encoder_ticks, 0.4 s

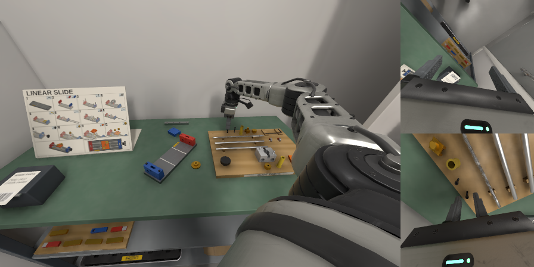R joints 90 70 -98 58 -86 82 136, 444 -580 67, 0 0 -100, -51 86 0, 28. L joints -35 134 51 96 125 -92 38, 420 262 301, 0 0 -100, 0 100 0, 110. Torso joints 441. Base. Head -43 36. Camera 104 -60 450, 59 -55 -59, -68 -73 0
3067,2847,930,2703,1074,2986,3600,28,1654,3571,2629,3145,3474,998,2482,110,441,0,0,2048,1559,2457

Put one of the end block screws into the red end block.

3053,2845,928,2700,1079,2970,3598,28,1654,3571,2629,3145,3474,998,2482,110,441,0,0,2048,1560,2457
